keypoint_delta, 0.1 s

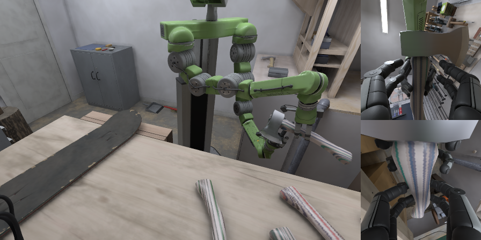R 519 490 636, 29 95 12, 52 -26 81, 28, tips 19 -23 146, 18 21 146, -18 25 146, -18 -22 146. L 459 496 673, -1 -91 -41, -53 35 -77, 73, tips 19 45 146, 18 -44 147, -18 -45 146, -18 44 146. Camera 562, -1 55 84, 100 2 0

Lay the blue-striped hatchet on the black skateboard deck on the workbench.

R489495502503496507488506482t500531485i500460477m500457477r500542476 L501523511497502496501499504t500500500i500500500m500499500r500501500
